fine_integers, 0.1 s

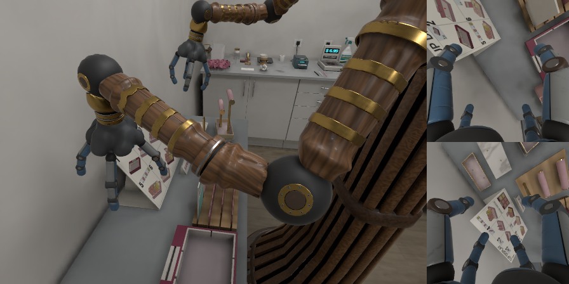R 607 -294 372, 25 7 -97, -25 97 0, 121, tips 0 -82 180, 82 0 182, 0 59 183, -46 0 183. L 661 232 294, 11 -10 -99, -97 -24 -8, 195, tips 0 110 179, 110 0 179, 0 -110 179, -110 0 179. Base. Camera 352 667 719, 11 -82 -56, -99 -14 2
60685,-29389,37244,-3652,28551,513,12111,0,-8156,17955,8185,2,18159,2,5915,18346,-4617,3,18313,66082,23183,29421,24529,-19230,2311,19540,0,10978,17881,10986,0,17877,0,-10986,17877,-10986,2,17877,0,0,0

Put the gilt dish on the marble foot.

60658,-29388,37261,-3654,28539,500,11353,0,-7948,17934,7690,2,18011,2,5313,18095,-2822,3,17758,66085,23182,29421,24529,-19230,2332,19540,0,10979,17881,10987,0,17877,0,-10987,17877,-10987,2,17877,16,10,2
